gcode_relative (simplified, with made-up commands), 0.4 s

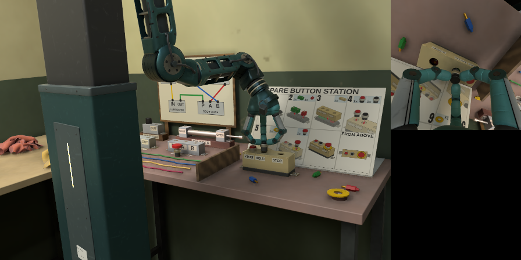R 370 -121 81, 0 0 -100, -9 100 0, 19, tips 0 -19 137, 15 8 136, -16 9 137. Base. Camera -522 -747 366, 68 70 -21, 71 -71 -6

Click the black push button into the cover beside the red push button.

G91 G1 X-0.4 Y1.9 Z-2.0 A-0.5 B-0.1 C0.0 S4.8
M100 (thumb) 0.0 1.5 -1.4
M100 (index) -1.5 -1.0 -2.0
M100 (middle) 1.5 -1.0 -2.0
